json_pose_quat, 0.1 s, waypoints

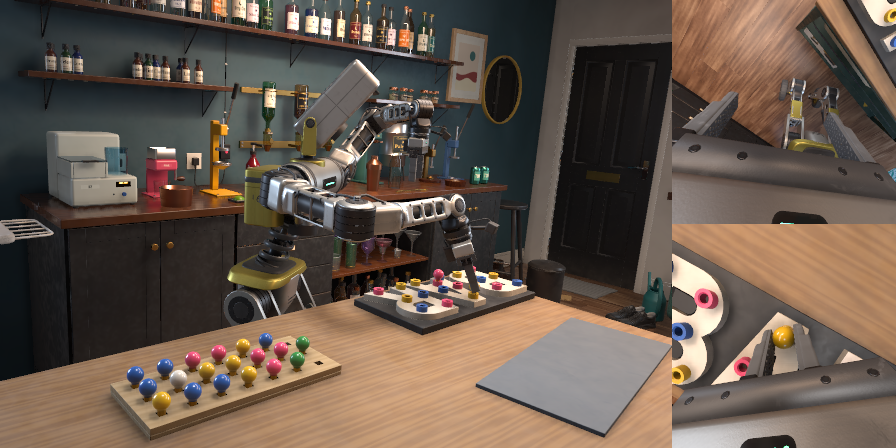R 550 -133 67, 38 7 -92, 18 -98 -1, 25. L 314 254 283, 0 0 -100, 0 -100 0, 110. Base. Camera 619 -1512 473, -30 93 -20, 95 31 6
{"right": {"position": [0.550, -0.133, 0.067], "rotation": [0.020, -0.977, -0.087, -0.194], "gripper": 0.025}, "left": {"position": [0.314, 0.254, 0.283], "rotation": [0.000, 1.000, 0.000, 0.000], "gripper": 0.110}, "base": [0.000, 0.000, 0.000]}

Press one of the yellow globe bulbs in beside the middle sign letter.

{"right": {"position": [0.551, -0.132, 0.065], "rotation": [0.018, -0.978, -0.086, -0.191], "gripper": 0.037}, "left": {"position": [0.314, 0.253, 0.284]}}
